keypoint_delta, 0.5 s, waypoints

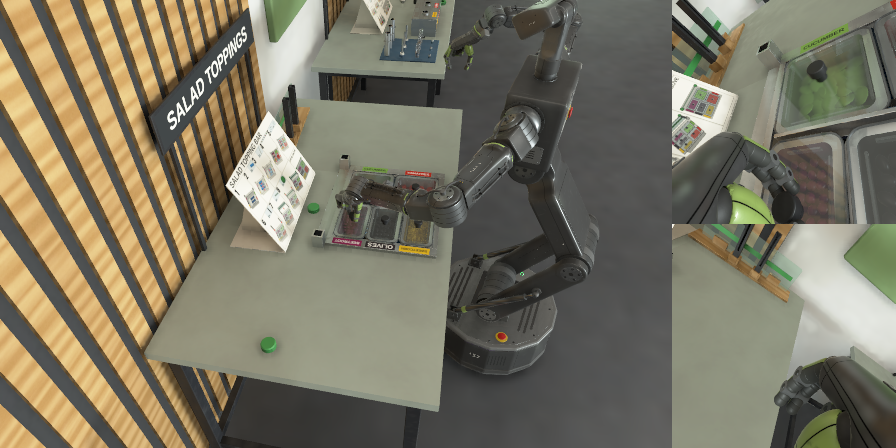R 428 916 1843, -1 100 0, -95 -1 32, 46, tips 15 16 124, 23 77 126, 6 77 125, -10 40 66, -21 39 60. L 2 1143 1259, 0 100 0, 29 0 -96, 22, tips 15 -26 125, 24 -62 126, 6 -65 126, -10 -43 56, -22 -42 50. Base. Camera 2019, -3 68 73, 100 5 0

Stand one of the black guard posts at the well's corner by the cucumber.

R500500500495500501504500499t500500500m500500500r500500500l500500500 L499483500508500476493500525t500510500i500484500m500486499r500502506l501502506 B500500500
